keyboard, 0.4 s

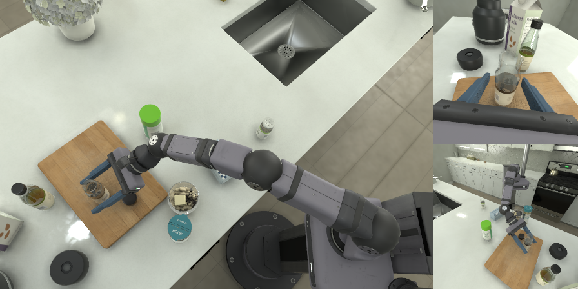R -274 943 193, -76 50 -42, -48 2 88, 84. Camera 1024, 10 93 36, 99 -11 0

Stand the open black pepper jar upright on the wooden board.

> d8 r5 w5
